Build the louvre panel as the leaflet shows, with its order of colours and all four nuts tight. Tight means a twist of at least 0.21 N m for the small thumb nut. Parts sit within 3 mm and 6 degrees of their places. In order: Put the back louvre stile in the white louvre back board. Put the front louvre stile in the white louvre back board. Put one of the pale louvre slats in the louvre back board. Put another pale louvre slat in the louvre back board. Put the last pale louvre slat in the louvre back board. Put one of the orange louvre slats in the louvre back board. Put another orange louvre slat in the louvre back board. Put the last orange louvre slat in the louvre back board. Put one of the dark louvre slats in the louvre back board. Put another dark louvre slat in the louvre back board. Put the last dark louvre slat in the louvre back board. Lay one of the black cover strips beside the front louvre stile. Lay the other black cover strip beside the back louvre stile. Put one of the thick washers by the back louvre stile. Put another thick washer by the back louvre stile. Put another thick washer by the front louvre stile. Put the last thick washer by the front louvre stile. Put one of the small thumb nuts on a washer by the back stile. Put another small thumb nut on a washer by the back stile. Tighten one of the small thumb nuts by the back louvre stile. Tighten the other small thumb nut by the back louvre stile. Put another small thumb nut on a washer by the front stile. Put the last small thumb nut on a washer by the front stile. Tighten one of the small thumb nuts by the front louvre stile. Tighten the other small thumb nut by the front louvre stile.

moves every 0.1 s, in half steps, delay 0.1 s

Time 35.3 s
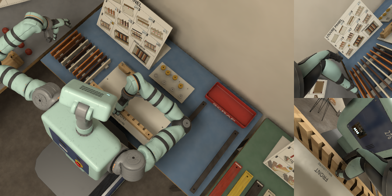C571 R485839348492600501432495426017t513526604i518555605m504556606e555819324 L413811438500600500433500426081t513510603i518411604m503410605e340800387

hold
R502496498498498500500
hold
R499500496
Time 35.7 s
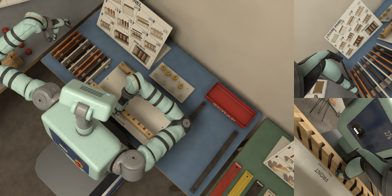C571 R485839348491600500433494426017t513525604i517555605m504555606e555819324 L413811438500600500433500426081t513510603i518411604m503410605e340800387

R499504496
R499504496
R500504498
hold
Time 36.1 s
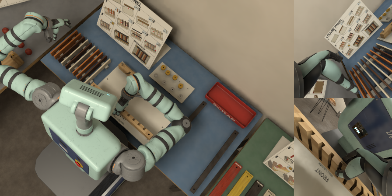C571 R485841348491600500433494426017t513525604i517555605m504555606e555820324 L413811438500600500433500426081t513510603i518411604m503410605e340800387

hold
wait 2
R499496496
R499496496502500500500
R499496496
